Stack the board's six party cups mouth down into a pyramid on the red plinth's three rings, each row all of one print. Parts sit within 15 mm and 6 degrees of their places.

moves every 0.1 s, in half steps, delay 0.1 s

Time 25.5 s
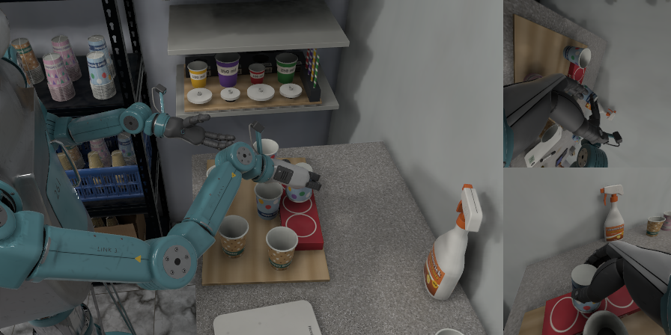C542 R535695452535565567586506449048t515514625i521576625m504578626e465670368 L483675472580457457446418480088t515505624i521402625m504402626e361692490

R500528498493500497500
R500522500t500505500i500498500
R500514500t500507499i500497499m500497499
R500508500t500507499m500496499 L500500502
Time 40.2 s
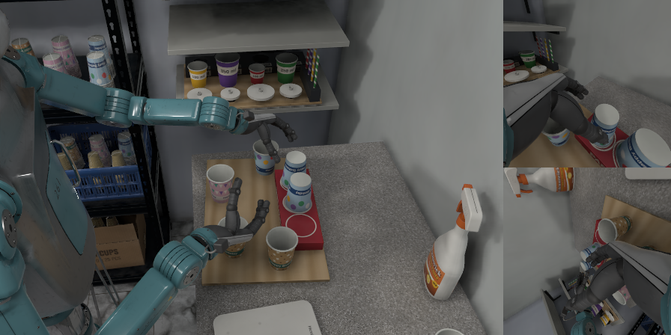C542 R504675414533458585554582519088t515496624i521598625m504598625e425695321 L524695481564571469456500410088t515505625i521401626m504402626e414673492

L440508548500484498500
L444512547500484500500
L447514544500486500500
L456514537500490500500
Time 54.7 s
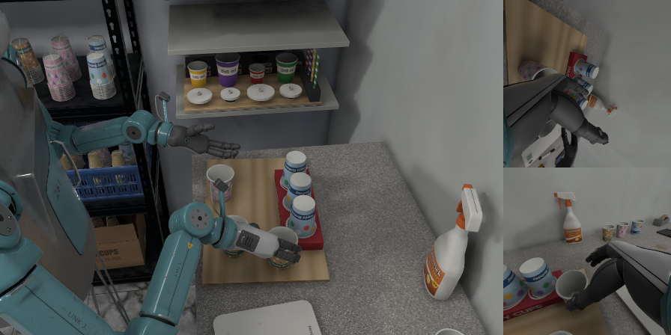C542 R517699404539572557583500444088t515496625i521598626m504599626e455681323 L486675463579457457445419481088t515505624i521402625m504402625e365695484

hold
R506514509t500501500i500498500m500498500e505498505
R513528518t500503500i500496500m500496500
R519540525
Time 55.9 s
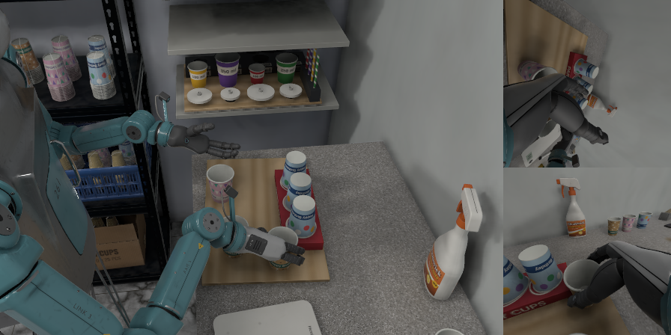C542 R522710410539572557582500443078t515501625i521593625m504594626e454684330 L486675463579457457445419481088t515505624i521402625m504402625e365695484

hold
Rt500505500i500496500m500495500
R502502500t500511500i500490500m500489500
Rt500503500i500499500m500500499
Rt500506500i500497500m500499499
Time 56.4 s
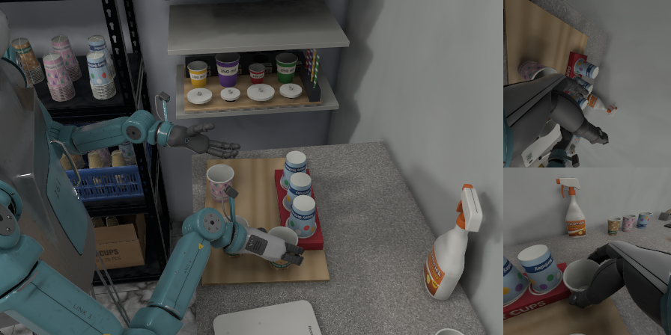C542 R522711410539572557582500443066t515507624i521588626m504587625e454684330 L486675463579457457445419481088t515505624i521402625m504402625e365695484

R500496500i500497500m500496500
R500492500t500505500i500496500m500495500
R500482498504500501500i500496500m500495500
R500470498511500504500i500499500m500500501
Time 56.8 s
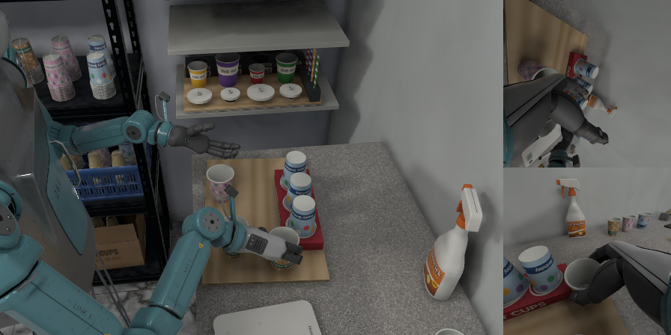C542 R522710410539572557582500443061t515510624i521586626m504585625e454684330 L486675463579457457445419481088t515505624i521402625m504402625e365695484

R498462500520500509500t500506500i500498500m500499500e507490482
R494460503528500511500t500508500i500497500m500498500
R491462506535500512500
R487466508537500514500t500508500i500495500m500496500
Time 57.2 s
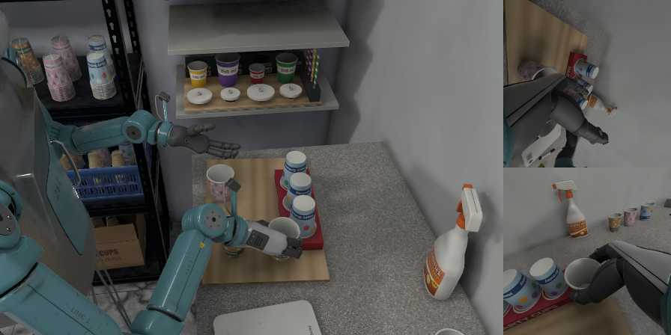C542 R521701411535564568582514444058t515512624i521585626m504585625e455682327 L486675463579457457445419481088t515505624i521402625m504402625e365695484

R484466513537500514500
R481468516537500514500m500496499
R477470518537500514500i500495500e486508490
R475472521537500512500
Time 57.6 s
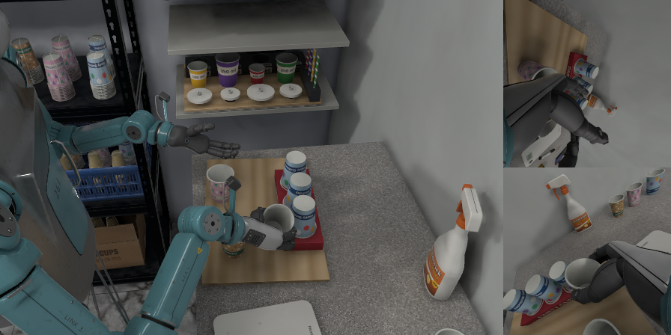C542 R517693415529544585579540453056t515512625i521583626m504584625e452684324 L486675463579457457445419481088t515505624i521402625m504402625e365695484

R475474521537500512500t501506500i500497500
R474474523537500514500t501505500m500498500
R472474525537500514500t500504500i500498500
R472478525535500514500t500503500i500499500
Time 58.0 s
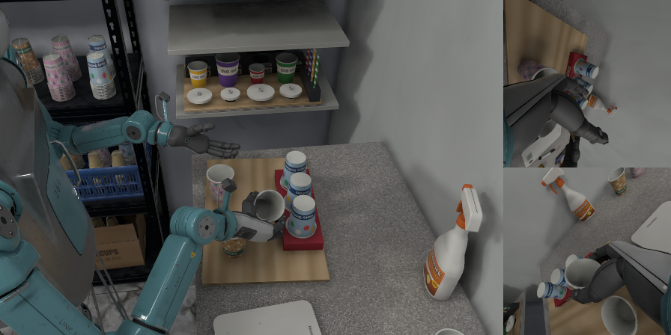C542 R511686420526522594574558466056t516512625i521583626m504583625e447687325 L486675463579457457445419481088t515505624i521402625m504402625e365695484

R472478525537500512500e475516507 L500500498
R472480525537500512500m500499500 L501500496
R472480525537500514500 L502500491
R474482525535500514500 L504500489
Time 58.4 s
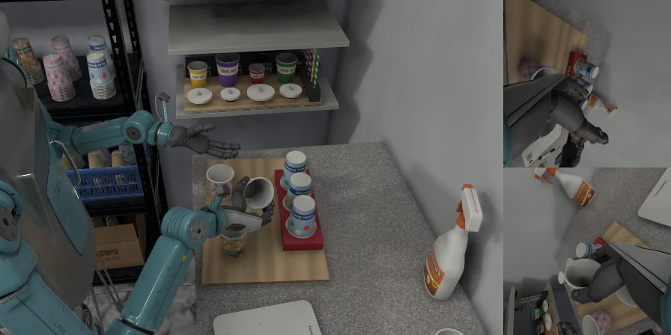C542 R505681426525499597567572483056t515512625i521583626m504583625e441691327 L486675462579457457445419481088t515505624i521402625m504402625e366695483

R474486525535500514500i500498500m500497500 L505500485
R476486523537500512500e445526532 L507500482
R477488520537500512500t500504500 L507500482
R481490518537500514500t500505499i499497499 L505500483
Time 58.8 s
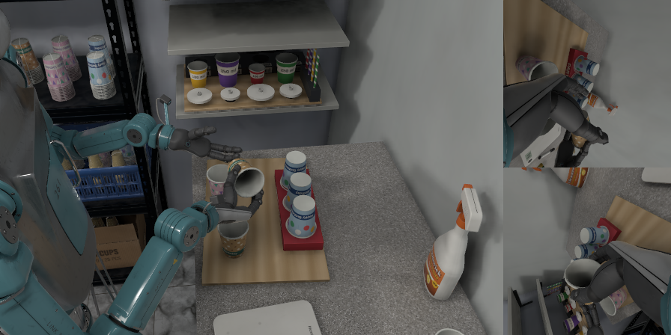C542 R500677430526476593560580504056t515512625i521583626m504583625e431696333 L488675459579457457445419481088t515505624i521402625m504402625e367696479

R485492517533500512500t500506499 L506502487
R486494515526500509500i500497500 L504502491
R490496510515500505500t500504500i500498501m500498500 L501500496
Rt500503500i500499501m500499500
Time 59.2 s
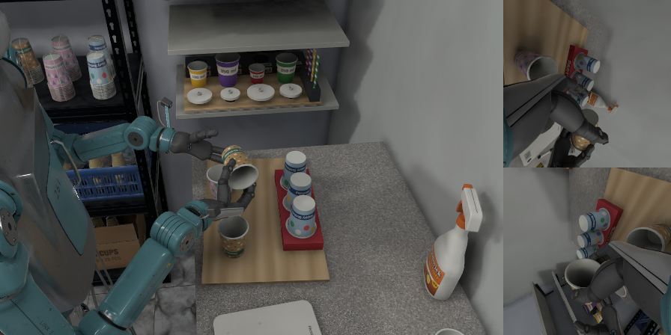C542 R497675433529461588555582518055t515513624i521583625m504583626e426698336 L489675457579457457445419481088t515505624i521402625m504402625e368697477

Rt500502500i500499500
R500500500500500500500t500501500
R500500500t500502500
L503500493t500494500i500506500m500506500
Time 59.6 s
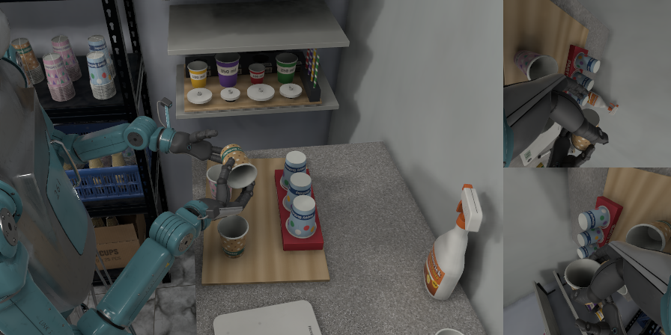C542 R497675433529460587554582519056t515512624i521583626m504583626e425698336 L488675457579457457445419481088t515505624i521402625m504402625e368697477

Ri500499500 L507500482t500489500i500512500m500512500
L513502469t500489500i500512500m500512500e516506477
L517502460t500489500i500512500m500512500
Rt499502500 L515500463t500489500i500505500m500510500
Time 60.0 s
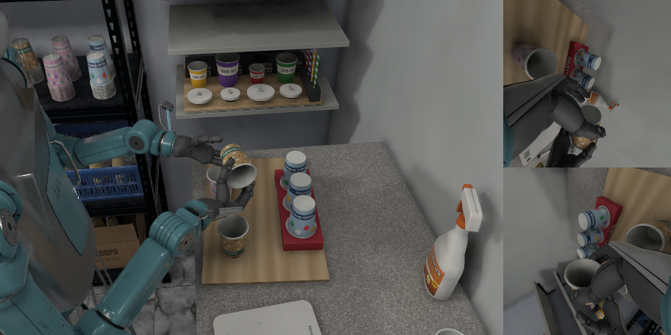C542 R497675433529460587554582519056t515512624i521583626m504583626e425698336 L490675452579457457445419481065t515494625i521414625m504413625e370698474

L513500471498502500500t500491500i500505500m500505500
Rt500503500 L509502480t500497500i500504500m500504500
Rt500504500 L504500489t500498500
L501500496i500501500m500501500
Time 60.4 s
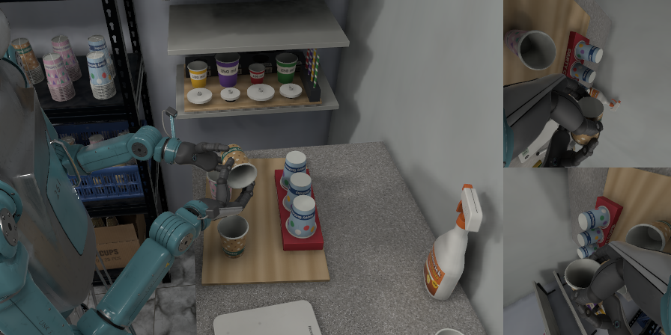C542 R497675433529460587554582519057t515512625i521583626m504583626e425698336 L493675447579457456445418482050t515486625i521422625m504421625e373699468

Rm500498500 L500500498t500494499i500503500m500502500
Lt500493499
Lt500492499i500505499m500505499
R500500500m500498499 Lm500506499
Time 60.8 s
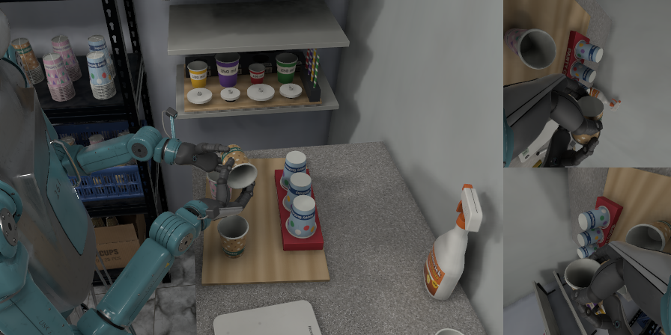C542 R497675433529460587554582519056t515512625i521583626m504583626e425698336 L493675446579457456445418482048t515484624i521423625m504421625e373699468

Rt500502500i500499500m500499500 Lt500494499
R500500502t500499500i500501500m500501500 L498500502i500502500m500504500
Lt500495500
Rt500498500i500502500m500502500 Lt500496500i500501500
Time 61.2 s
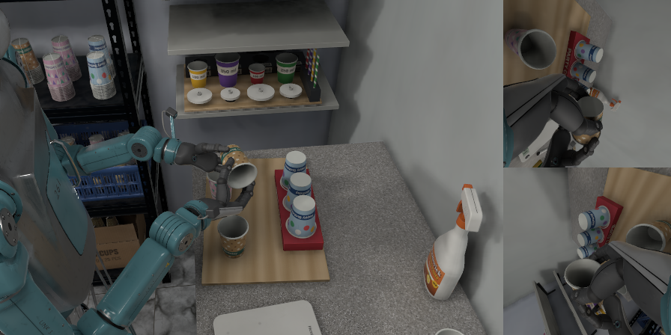C542 R497675433529460587554582519058t515511625i521584626m504584626e425698336 L493675447579457456445418482047t515484624i521424625m504422626e373699468

Rt500498500i500503500m500503500 Lt500497500i500501500m500503499
Rt500497500i500504500m500504500 Lt500497500i499500500
R500500498t500491500i500508500m500508500 L500500502t500498500
R502500491t500486500i500513500m500512500 L499500506i500499500m500502500
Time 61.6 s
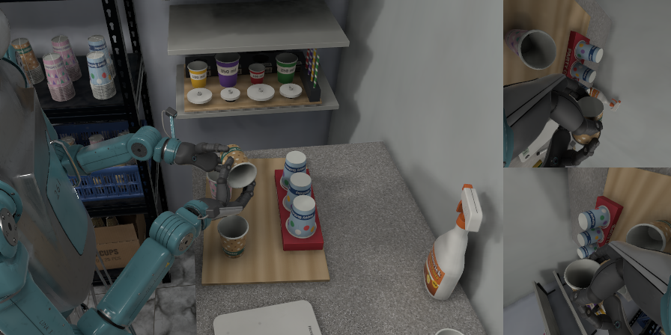C542 R497675433529460587554582519064t515509625i521588626m504588626e425698336 L493675447579457456445418482047t515485624i521423625m504422625e373699468

R507500480i500509500 L496500511504500501500
R511500472e495498483 L495498517513500504500t500496500i500501500
R513500461500502500500 L498496523521502506500i500502500m500503499
R517500450502504502500 L506494523530502507500t500495499
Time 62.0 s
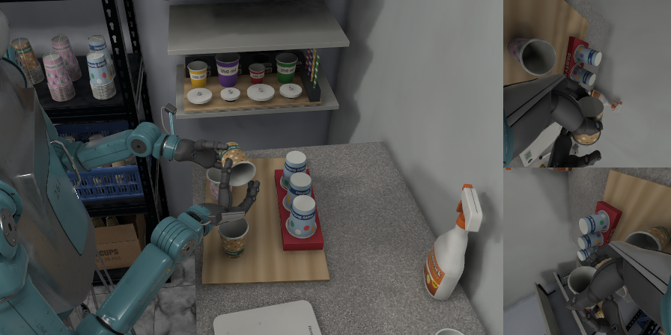C542 R499675429529460587554582519088t515496625i521598626m504598626e425698334 L492675449580461454447419477048t515485625i521423625m504422626e373699471

R518500444504504501500 L516490521536502508500t500496499i500501500
R520500443504504501500 L526488520538502509500t499497500e545482545
R517500450502504502500 L534486520539504511500
R514502457502504502500 L538484521537504512500
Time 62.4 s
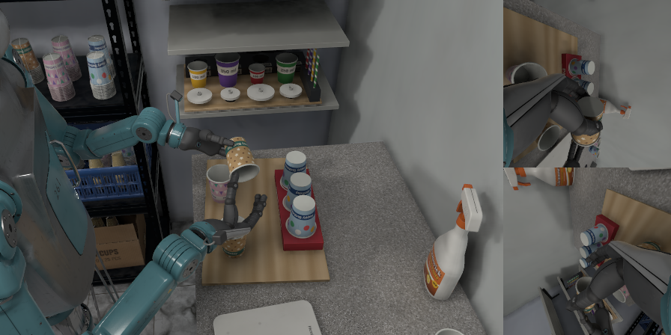C542 R503675416532459585554582519088t515495625i521598626m504598626e424696323 L497674454580482443452425455048t515486625i521423625m504422625e382694482

R512500465 L542484519536502510500t500495500
R509500472502502500500 L548484516538502509500
R507500480 L551484513539502511500t500496500
L554482515537502512500t500497500
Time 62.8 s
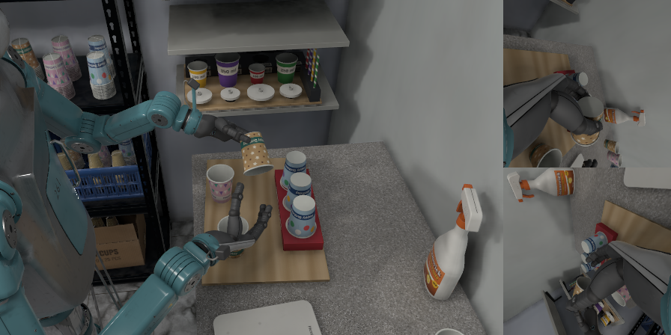C542 R505675410534458584554582520088t515495625i521598626m504598626e424694318 L505671457580502440455435439047t515485625i521423625m504422625e392690486

L553484513536504510500i500499500
L555486512538504509500t500498499m500502500e564454515
R500500500 L553488511538502509500e563452511
L553490511538502509500i500501500
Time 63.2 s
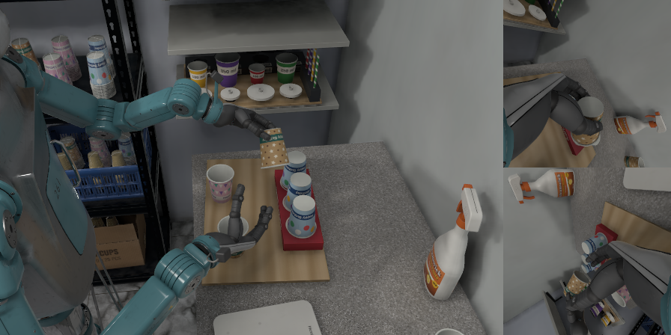C542 R505675410534458584554582519088t515495625i521598626m504598626e424694317 L517669460578524442458451424048t515486624i521423625m504422625e406681490

L550492509536502510500t500494500i500503500m500504500
L548494507536502510500t500492500i500504500m500504499
L544500506539502511500
L539504503539504511500t500494500i500502500
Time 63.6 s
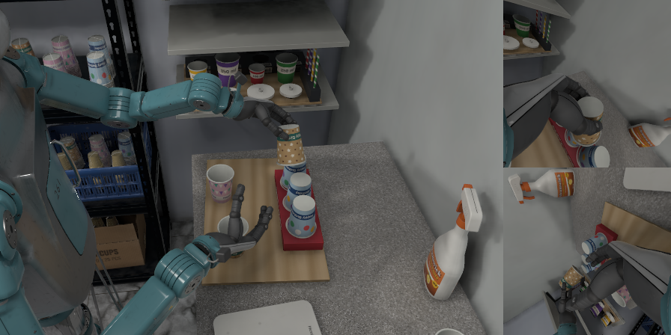C542 R505675410534458584554582519088t515495625i521598626m504598626e425694318 L527669462574545450459470414047t515485625i521424625m504422626e418671489

L533510502536502510500t500496499
L527514501536502510500t500497500i500501500
L518522501534502508500i500500499m500503500
L508532499526502507500t500498500e509490494
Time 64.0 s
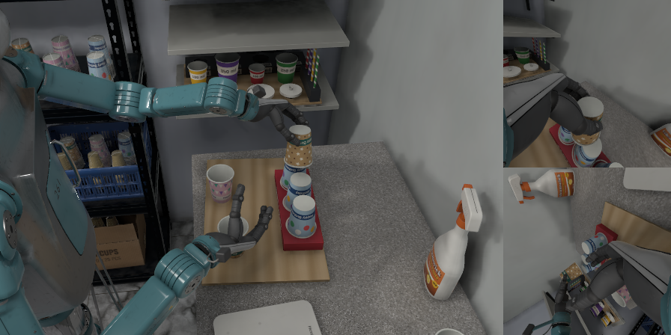C542 R505675410534458584554582520088t515495625i521598626m504598626e425694318 L534673463568564465459494409047t515486625i521424625m504422625e427664485

L502534500517502503500i500499500m500502500
L500528500
L500520500
L500514498t500495499i500502500
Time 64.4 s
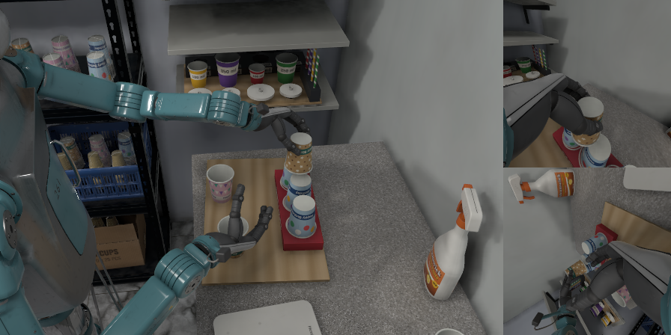C542 R505675410534458584554582520088t515495625i521598626m504598626e425694317 L534679463567567469458500409048t515486625i521423625m504422626e426664485

L500508500
hold
Lt500497500i500501500m501503499
L500502500
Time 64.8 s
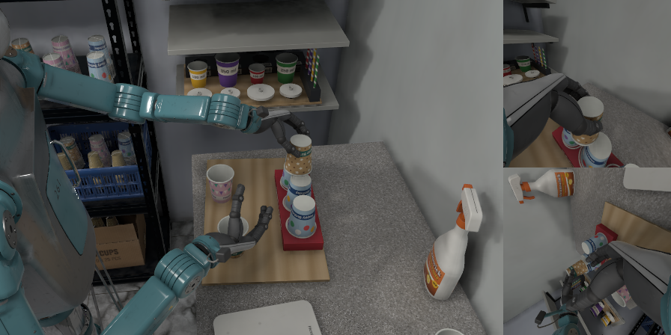C542 R505675410534458584554582520088t515495625i521598626m504598626e425694317 L534680463567567469458500409048t515485624i521424625m504422626e426665485

hold
hold
Lt500495500
hold
L500502498
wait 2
Lt500497500
hold
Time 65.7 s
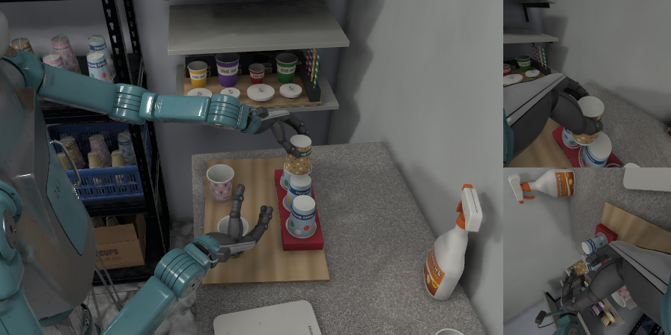C542 R505675410534458584554582520088t515495625i521598626m504598626e425694317 L534680463567567469458500409047t516485625i521424625m505422625e426665485

Li499500500
hold
Lt499495500i500501500
Lt500498500i500501500m500502500
L500502500t500501500i501500500m500501500
L500504500i500499500m500499500
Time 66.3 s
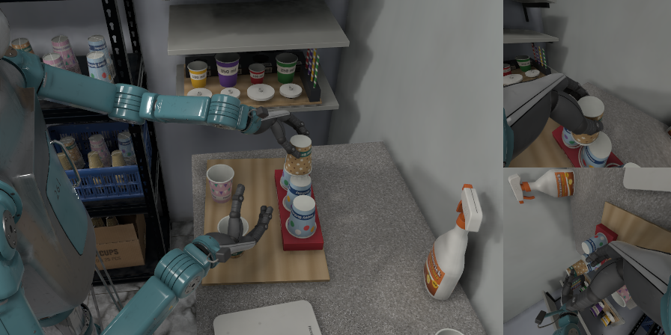C542 R505675410534458584554582520088t515495625i521598626m504598626e425694317 L534680463567567469458500409048t516486625i521423625m505422625e426665485

Lt500502500i500498500m500498500
Lt500502500i500497500m500497500
Lt500503500i500497500m500497500
L500496502t500508500i500490500m500492500
L498488502t499512500i500486500m500487500
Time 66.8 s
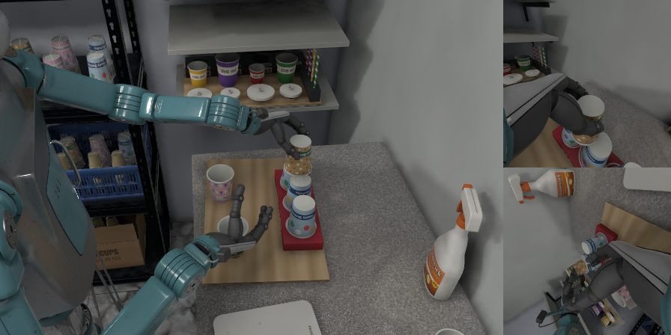C542 R505675410534458584554582520088t515495625i521598626m504598626e425694317 L534681463567567469458500409055t516489625i521420625m505418625e426665484

L492478503t499515500i500484500m500485500
L487468506t500510500
L476466504500500502500t500504499
L465470496
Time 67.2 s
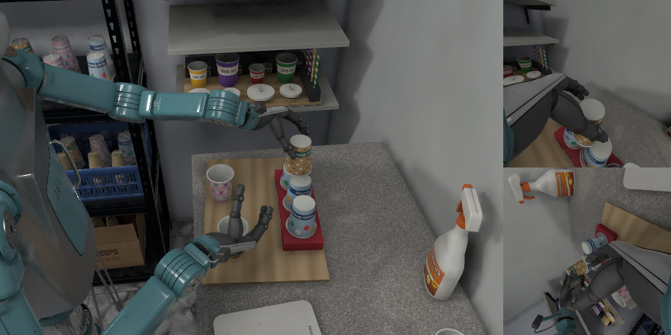C542 R505675410534458584554582520088t515495625i521598626m504598626e425694317 L532675464567567469458500409087t515505625i521403626m505403625e425664487

L452484484500502502500e483508519
L445496476t500501500e477514518
L439508465500504502500
L437518455500506502500
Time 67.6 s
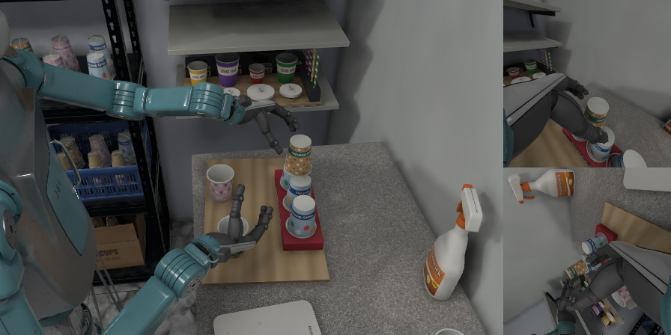C542 R505675410534458584554582520088t515495625i521598626m504598626e425694317 L521673460566568469457500410088t515505624i521402626m505402625e421668490

L435530445503508504500
L434536439503508504500
L435542437501508504500e475532488
L437548434501508504500e477530486
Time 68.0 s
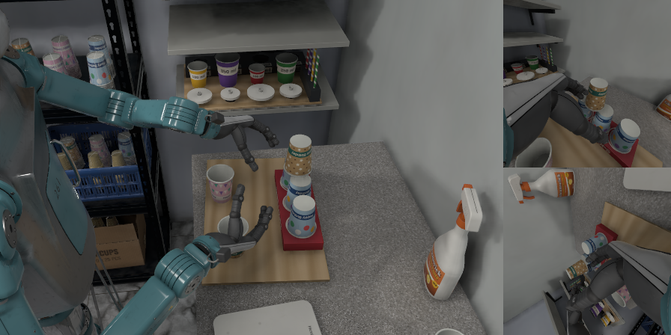C542 R505675410534458584554582520088t515495625i521598626m504598626e425694317 L509678450564570467453501412088t515505625i521402626m505402625e416673489

L441552434503506504500e478530480
L445552435503506504500e479532473
L450548438501506504500e479530473
L453546444e481526475
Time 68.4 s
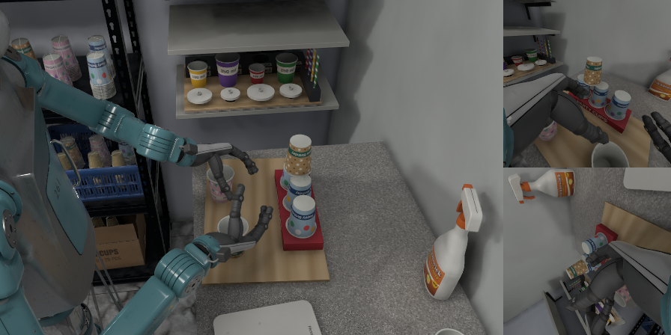C542 R505675410534458584554582520088t515495625i521598626m504598626e425694317 L496688436560571465449501414088t515505625i521402626m505402625e411680485

L461542452500504502500
L470536461
L481526475
L492516489
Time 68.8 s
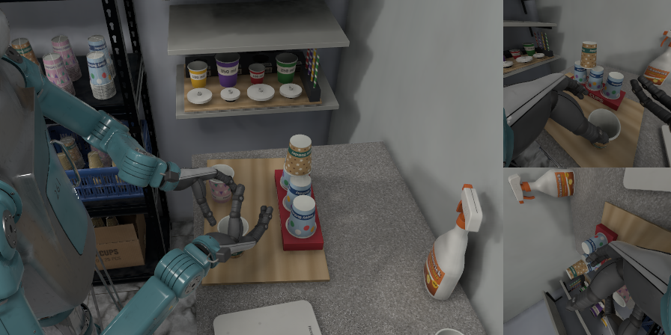C542 R505675410534458584554582520088t515495625i521598626m504598626e425694317 L488697426558572463446500416088t515505625i521402626m505402625e408685480

L497510496
hold
hold
hold
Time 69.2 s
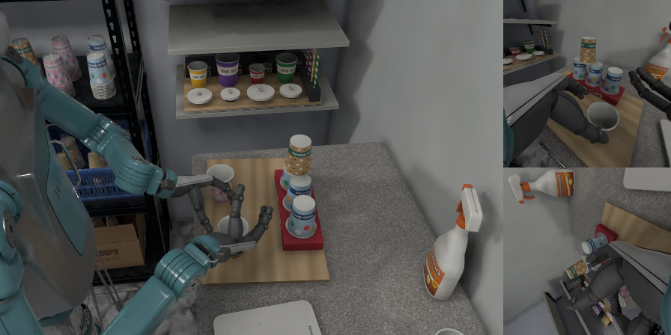C542 R505675410534458584554582520088t515495625i521598626m504598626e425694317 L487700424558573463446500416088t515505625i521402626m505402625e407686479

hold
hold
L502498502
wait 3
L507514495t500496500i500504500m499504500
L518530489t500496501i500502501m499501500
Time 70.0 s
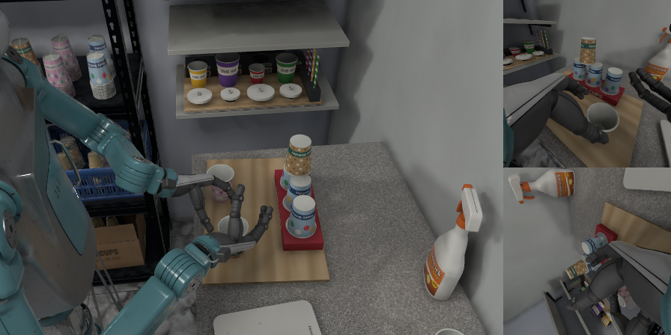C542 R505675410534458584554582520088t515495625i521598626m504598626e425694317 L487699424558573463446500416088t515505625i521402626m505402625e407686479

L525542483t500499500i500501500m500501500
L527544481500502500500
L521536484t500496500i500503500m500502500e508500486
L515524491t500500499i500500499e509498492
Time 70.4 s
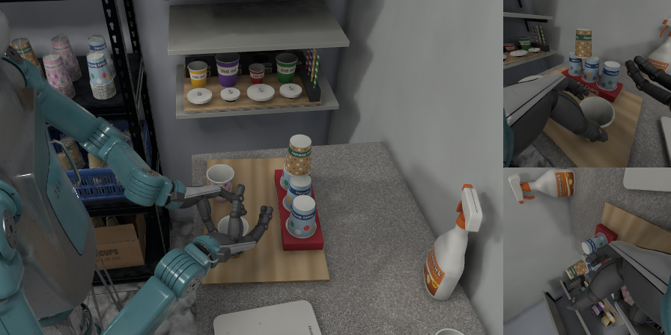C542 R505675410534458584554582519088t515495625i521598626m504598626e425694317 L492707421558573463446500416083t515502625i521405626m504404625e407687475

L508512497t500499500i500500499m500501500
Lt500496500i500503500m500503500
Lt499500500i500500501m500501500
Lt500501500i500499500m500499500
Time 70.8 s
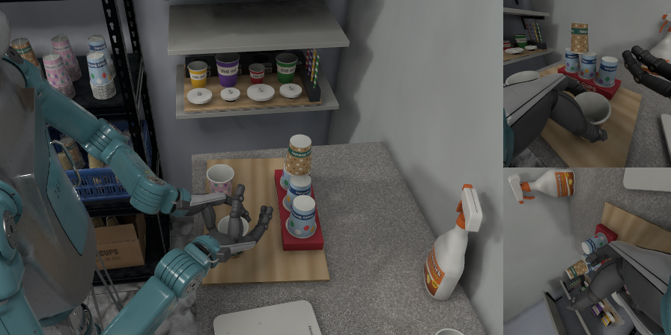C542 R505675410534458584554582520088t515495625i521598626m504598626e425694317 L494711420558573463446500416077t515499625i521407625m504407625e408686474

Lt500499500i500503500m500503500
L500502500t500492500i500509500m500509500
Lt500490500i500511500m500511500
Lt500491500i500504500m500505500
